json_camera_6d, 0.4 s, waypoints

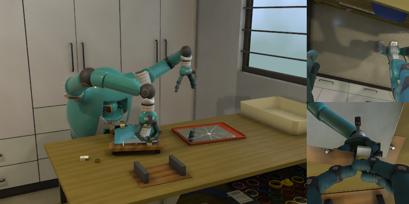R -24 181 1562, 1 97 23, 95 -8 31, 0, tips 0 -10 129, 12 0 125, -12 11 129. L 204 -88 2169, 0 96 26, -79 16 -59, 126, tips 0 75 145, 12 -74 147, -12 -74 147. Base. Camera 640, 0 -97 -26
{"right": {"position": [-0.024, 0.181, 1.562], "rotation": [-0.322, -0.220, 0.921, 0.947, -0.081, 0.312], "gripper": 0.000, "thumb": [0.000, -0.010, 0.129], "index": [0.012, 0.000, 0.125], "middle": [-0.012, 0.011, 0.129]}, "left": {"position": [0.204, -0.088, 2.169], "rotation": [0.608, 0.210, -0.766, -0.794, 0.158, -0.587], "gripper": 0.126, "thumb": [0.000, 0.075, 0.145], "index": [0.012, -0.074, 0.147], "middle": [-0.012, -0.074, 0.147]}, "base": [0.000, 0.000, 0.000]}

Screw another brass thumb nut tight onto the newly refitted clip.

{"right": {"position": [-0.025, 0.182, 1.565], "rotation": [-0.329, -0.222, 0.918, 0.944, -0.081, 0.319], "gripper": 0.017, "thumb": [0.000, -0.020, 0.130], "index": [0.012, 0.017, 0.131], "middle": [-0.012, 0.020, 0.130]}, "left": {"position": [0.203, -0.088, 2.169], "rotation": [0.608, 0.210, -0.766, -0.794, 0.158, -0.587], "gripper": 0.126, "thumb": [0.000, 0.075, 0.145], "index": [0.012, -0.074, 0.147], "middle": [-0.012, -0.074, 0.147]}, "base": [0.000, 0.000, 0.000]}
